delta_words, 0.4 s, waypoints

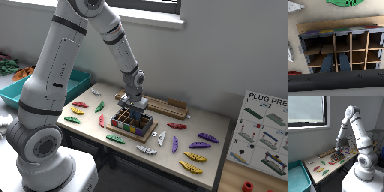R -42 637 734, 0 100 0, -89 0 46, 15. Base. Camera 688, 0 57 82, 100 0 0

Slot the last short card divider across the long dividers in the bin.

R right 6 up 43 away 4 ccw 3 B500500500
